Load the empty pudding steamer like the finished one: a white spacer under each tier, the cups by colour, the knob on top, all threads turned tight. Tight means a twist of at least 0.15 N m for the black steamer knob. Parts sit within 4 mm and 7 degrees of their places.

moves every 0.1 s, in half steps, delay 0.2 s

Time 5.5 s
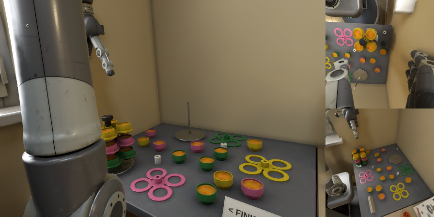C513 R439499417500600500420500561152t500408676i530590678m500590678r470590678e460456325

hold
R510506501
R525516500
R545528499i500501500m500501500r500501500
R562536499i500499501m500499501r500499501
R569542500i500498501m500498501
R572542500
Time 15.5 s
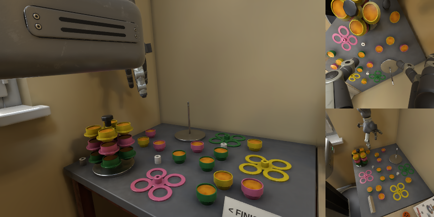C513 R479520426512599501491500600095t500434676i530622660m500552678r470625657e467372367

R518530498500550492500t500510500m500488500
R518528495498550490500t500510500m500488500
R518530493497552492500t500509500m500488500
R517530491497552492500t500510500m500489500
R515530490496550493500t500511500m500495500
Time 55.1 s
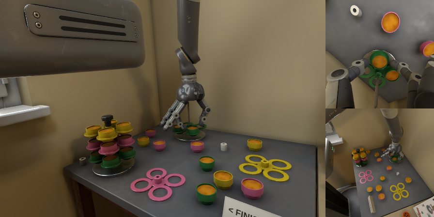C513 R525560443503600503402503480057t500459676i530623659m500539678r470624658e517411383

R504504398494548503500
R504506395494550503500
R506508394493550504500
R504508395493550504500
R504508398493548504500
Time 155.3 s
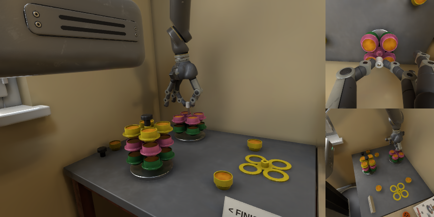C513 R523540457508599511420500561015t500478675i530595676m500516677r470594676e514401379

R500538500
R500542500
R499532501
R499516499t500511496m500486495
R501504499
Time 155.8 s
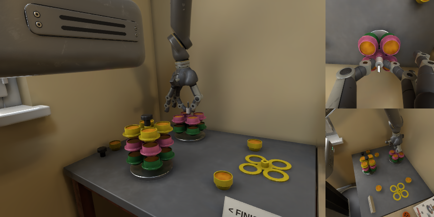C513 R523547457508599511420500561015t500478675i530595676m500516677r470594676e514405382

hold
hold
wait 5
R499502499t500505498m500492497
Rt500501500m500499500
Rt500498500m500501500
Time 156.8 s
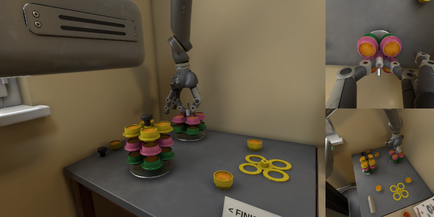C513 R523548457508599511420500561015t500479675i530595676m500517678r470594676e515407383

Rt500497500m500503500
Rt500496500m500504500
Rt500494500i500508496m500508500r500509496
Rt500496500i500517491r500519490
Ri500523486r500518490
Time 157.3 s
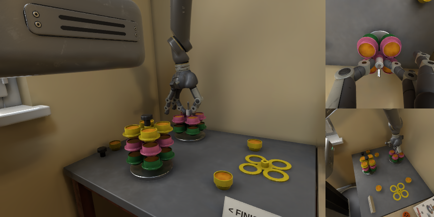C513 R523549457508599511420500561023t500475675i530595676m500521678r470594676e515407383

Ri500519487r500516490
Rr500513491
R499488499t500499501i500507494r500510492
R497470494i500505496r500506495
R487458482500502500500r500503497
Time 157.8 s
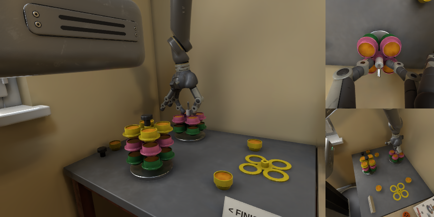C513 R523548457508599511420500561032t500472675i530621660m500527678r470621660e514406382

R470454459500504500500i500502498r500502498
R471462438500506500500
R489480425499508501500
R519498421499510501500
R550512420499510501500
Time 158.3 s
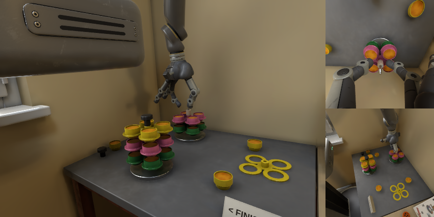C513 R518538446509599511423500563033t500471676i530624657m500527678r470624657e510395376

R565516421499510501500
R572512420500512500500
R571506418500512500500
R570504420499512499500
R571504421499510499500
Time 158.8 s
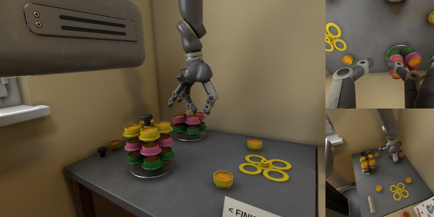C513 R535541422509599510430499572033t500471676i530624657m500527678r470624657e517388363

R572508423499510501500
R571516421499512501500
R570526423500512500500
R564540428499512499500
R558554434499510499500
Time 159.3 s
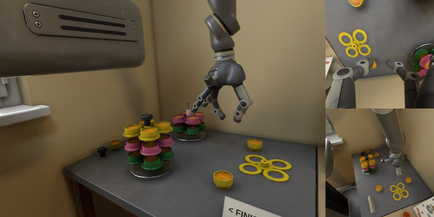C513 R552543402510599509438499578033t500471676i530624657m500527678r470624657e524388353

R553566440500510500500
R547572448501510499500
R538566458
R525554474499504499500
R514536486
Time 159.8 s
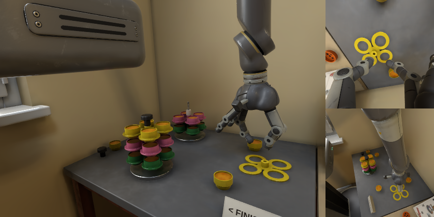C513 R567560385511599508445500584033t500471676i530624657m500527678r470624657e536399349

hold
hold
hold
hold
hold
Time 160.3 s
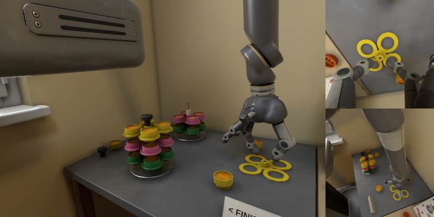C513 R570567382511599507446500584033t500471676i530624657m500527678r470624657e539406351

R499512499
R499522499501500499500
R500524500
R501522501
R500520500
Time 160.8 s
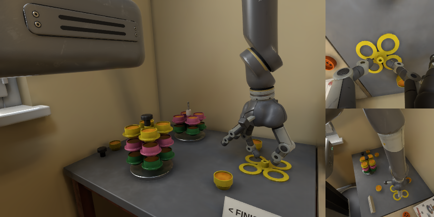C513 R570570382512599507446500584033t500471676i530624657m500527678r470624657e539407353

R500514500
hold
hold
R500502500
hold
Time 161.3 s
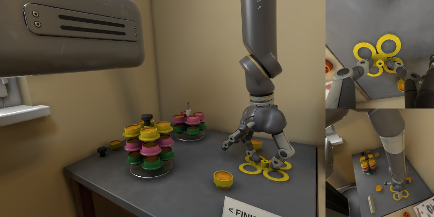C513 R570573382512599507447500584033t500471676i530624657m500527678r470624657e540411356

Rt500505500m500496500
Rt500506500m500490500
Rm500494500
Rt500506500m500495500
Rt500506500m500501500
Rt500503499m500496499
R500504500501500501500t500507497i500495504m500487495r500495504
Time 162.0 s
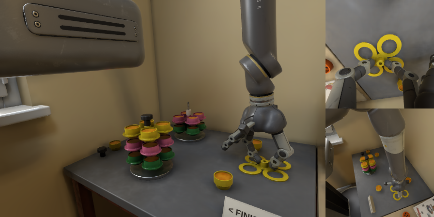C513 R570573382512599507447500585023t500475676i530624657m500522678r470624657e540411356

Rt500512495i500493506m500479492r500493506
R500500500t500513495i500492506m500478491r500492506
R499482501i500492506r500492506
R497458503t500513495i500492506r500492506
R494430509i500492505r500492505
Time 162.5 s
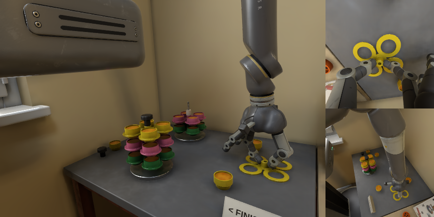C513 R570573382512599507447500585015t500479675i530617663m500517677r470617663e540410355

R490412516i500492505r500492505
R482404527500498500500i500492505r500492505e474434452
R475404537i500492505r500492505e468438458
R471406547i500492505r500492504e463444472
R465414556500498503500i500491504r500491504e462452485
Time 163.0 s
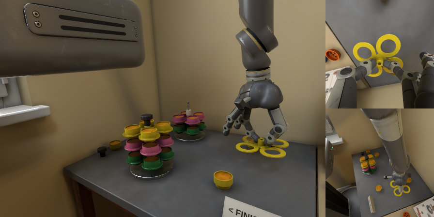C513 R568554386512599508446500584015t500479675i530606670m500517677r470606670e535396346

R460426567e462462502
R454438576500498500500e465472516
R449454584500498500500e469484529
R445468588
R443484590499498501500
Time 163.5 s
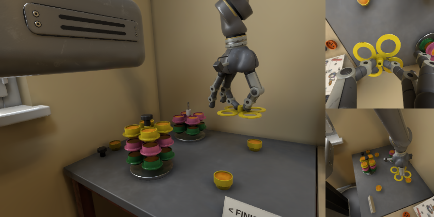C513 R557532402512599508445500583015t500479675i530595676m500517677r470596675e524384345

R443492593500496500500
R440498593
R442498591
R442500591501498501500
R442500591
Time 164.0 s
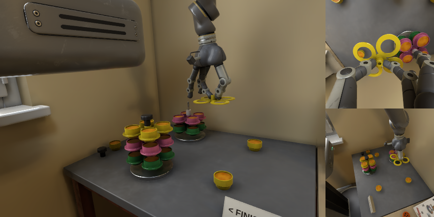C513 R540527430511599508443500582015t500479675i530595676m500517677r470595675e516386362

R445502586500498500500
R450504580
R463512559
R478520534
R492514514
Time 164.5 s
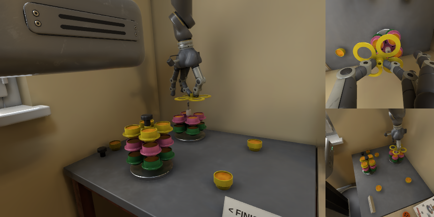C513 R525528454511599508442500581015t500479675i530595676m500517677r470595675e510394376

hold
hold
hold
R500502500
R500506500
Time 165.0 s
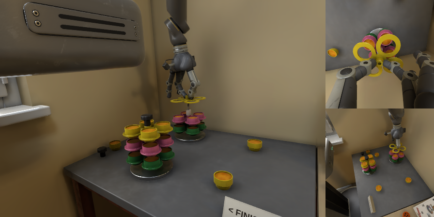C513 R523531457511599508442500581015t500479675i530595676m500517677r470595675e510396378

R500512500
R500516500
R500522500
R500524500
R500522500
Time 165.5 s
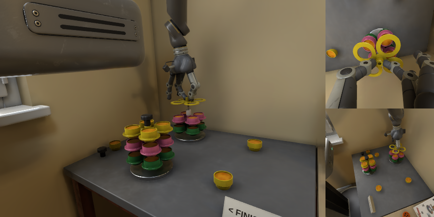C513 R523534457511599508442500581015t500479675i530595676m500517677r470595675e510397379

R500520500
hold
hold
R500498497
hold
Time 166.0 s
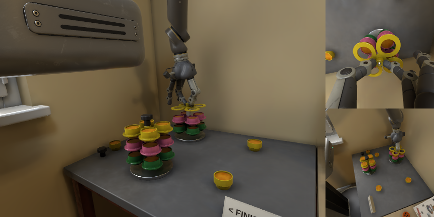C513 R523539457511599508442500581015t500479675i530595676m500517677r470595675e510401382

R500502500
R500510500
R500518500e509514503
R500514500
hold
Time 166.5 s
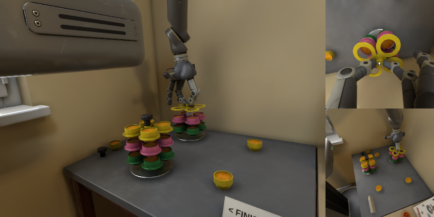C513 R523541457511599508442500581015t500479675i530595676m500517677r470595675e511402382

hold
R500502500t500510497m500485495r500499501
Rt500503499m500495498r500500501
Rt500499500m500501500r500500499
R499498499t500498500m500502500r500500499
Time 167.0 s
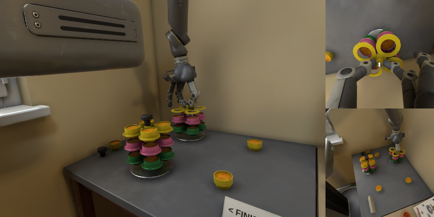C513 R523542457511599508442500581015t500479675i530595676m500518677r470595676e511403382

R497484497t500496500m500503500
R491468494t500496500m500503500r500501500
R474456481501502499500t500487500i500513493m500513500r500515493
R454454467503504497500t500483500i500520489m500517500r500517491
R433474460501508496500r500520488
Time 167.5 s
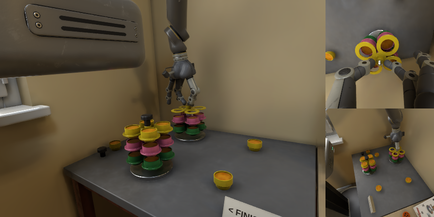C513 R521536455511599509442499582027t500474675i530597675m500524678r470599674e509397379

R423500459501510496500t500491500i500514491r500516489
R420530470501510496500i500511491m500504500r500511492
R422550480501510496500i500509493r500507494
R422560483503510494500i500506495
R422560483503510494500
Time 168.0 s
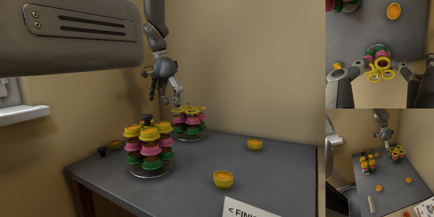C513 R503537446516598510449500586056t500460675i530620661m500538678r470621660e497389380

R421560481503510494500t500499501
R423560484503510494500
R426560484503510494500
R433556485501508496500
R452548489
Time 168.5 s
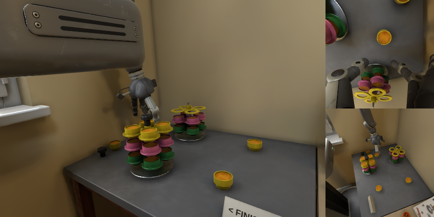C513 R481554442522597510458500591057t500458676i530624657m500539678r470624657e473396392

R473538493501502499500
R490522496
hold
hold
hold
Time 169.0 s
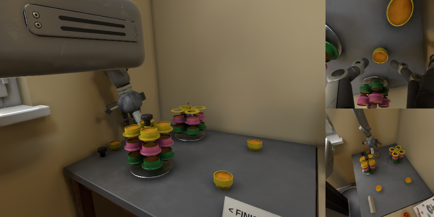C513 R472564440524597510461500592057t500458676i530624657m500539678r470624657e457404399

hold
R500510503
R500520503
R501526501500502500500
R500524500
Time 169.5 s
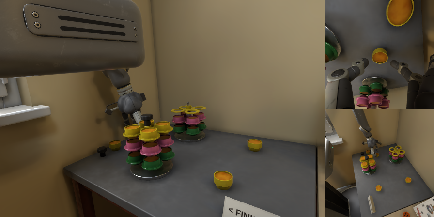C513 R472565440524597510461500592057t500458676i530624657m500539678r470624657e457405399

R500518500
R500512500e506510506
R500506500e509504503
Re501500501
hold
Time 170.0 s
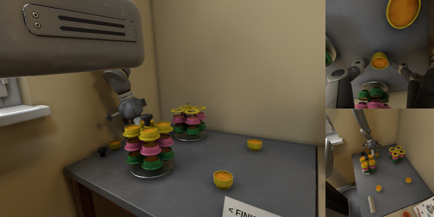C513 R472571440524597510462500592057t500458676i530624657m500539678r470624657e456410402

hold
Rt500505500m500496501
Rm500491501
Rt500506500m500495500
Rt500506500m500494500
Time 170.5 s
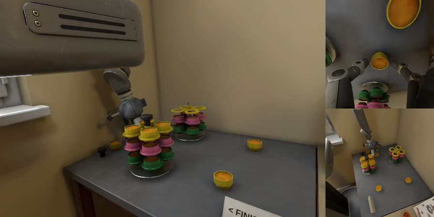C513 R472571440524597510462500592054t500460676i530624657m500537678r470624657e456410402

Rt500506500
Rt500502499m500495499
Rt500505498i500495504m500489497r500495504
Rt500509497i500493506m500483495r500493506
R500498500i500492506r500492506
R504482501t500510498i500492506m500484496r500492506
R510466504i500492506r500492506
